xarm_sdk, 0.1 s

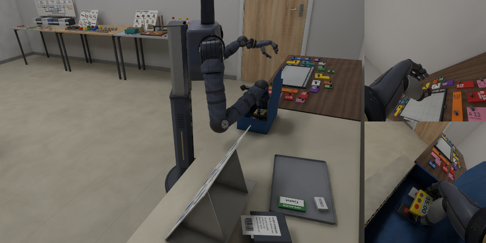R 347 -23 792, 0 -1 -100, 39 92 -1, 67, tips 15 5 125, 20 87 125, 4 87 125, -12 86 121, -28 84 110. L 469 390 1008, 62 0 -79, -79 0 -62, 30, tips 15 -24 124, 21 -69 125, 4 -69 125, -12 -70 122, -27 -72 109. Base. Camera 82 -1494 1543, -12 87 -48, 99 10 -6
right.set_servo_cartesian([347.4, -22.6, 791.9, -179.6, 0.1, 157.0])
right.set_gripper_position(591)
right.move_thumb(15.2, 4.9, 124.6)
right.move_index(20.5, 86.6, 125.4)
right.move_middle(3.7, 86.8, 125.1)
right.move_ring(-12.3, 86.3, 121.5)
right.move_little(-27.7, 83.8, 109.5)
left.set_servo_cartesian([468.9, 389.8, 1008.3, -141.9, -0.2, -89.9])
left.set_gripper_position(267)
left.move_thumb(14.6, -24.0, 123.9)
left.move_index(21.0, -69.2, 125.3)
left.move_middle(4.0, -69.2, 125.1)
left.move_ring(-12.4, -69.7, 121.6)
left.move_little(-27.0, -71.6, 109.0)
base.move(0.0, 0.0, 0.0)

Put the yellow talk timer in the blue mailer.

right.set_servo_cartesian([347.8, -23.4, 777.8, -179.9, 0.2, 156.9])
right.set_gripper_position(462)
right.move_thumb(15.2, 21.9, 123.6)
right.move_index(20.5, 77.6, 125.4)
right.move_middle(4.7, 81.8, 125.1)
right.move_ring(-11.7, 82.5, 121.4)
right.move_little(-27.7, 84.3, 109.5)
left.set_servo_cartesian([469.3, 390.4, 1007.8, -142.0, -0.2, -89.9])
left.move_thumb(14.8, -24.1, 123.9)
left.move_index(21.0, -69.0, 125.4)
left.move_middle(3.7, -69.0, 124.8)
left.move_ring(-12.4, -70.0, 121.4)
left.move_little(-27.1, -71.7, 109.0)
base.move(0.0, -0.1, 0.0)
